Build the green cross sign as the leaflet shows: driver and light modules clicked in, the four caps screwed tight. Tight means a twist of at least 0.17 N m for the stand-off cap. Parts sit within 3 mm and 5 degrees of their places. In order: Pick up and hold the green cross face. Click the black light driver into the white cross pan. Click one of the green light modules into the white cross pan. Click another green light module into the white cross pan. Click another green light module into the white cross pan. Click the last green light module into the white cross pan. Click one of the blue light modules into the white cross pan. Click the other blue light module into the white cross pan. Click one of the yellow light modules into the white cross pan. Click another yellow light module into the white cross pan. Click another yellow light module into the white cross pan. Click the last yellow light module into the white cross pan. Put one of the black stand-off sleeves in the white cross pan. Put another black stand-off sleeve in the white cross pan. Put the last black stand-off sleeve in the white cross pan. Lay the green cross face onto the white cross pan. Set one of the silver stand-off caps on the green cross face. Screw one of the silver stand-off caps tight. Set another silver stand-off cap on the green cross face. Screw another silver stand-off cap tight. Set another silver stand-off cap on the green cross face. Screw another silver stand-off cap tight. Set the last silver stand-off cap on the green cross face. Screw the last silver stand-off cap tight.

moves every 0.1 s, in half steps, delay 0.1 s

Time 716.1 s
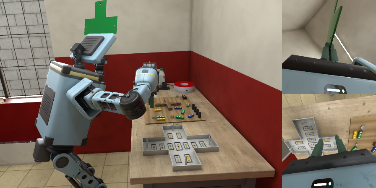C519 R509617527500600500483500599040e488587458 L411543677510402516445481419004e397664631

L446490508513478493500e510490513
L462494507510484496500e504494516
L472494503506490497500e503498514
L487496501503494500500e499500510
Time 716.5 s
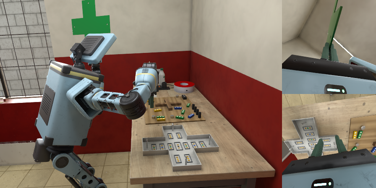C519 R509617528500600500483500599040e488587458 L400542678502400508457492410004e399662633

Le497500506
L500498500501500501500e499500504
L500498500500500503500e499502504
Le499502504
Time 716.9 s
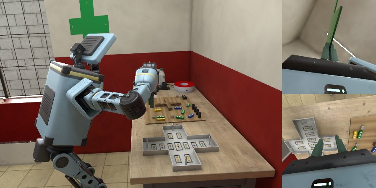C519 R509617528500600500483500599040e488587458 L399542679502400508459492409004e399662633

L500496497501500501500
L500498500
hold
B501501500
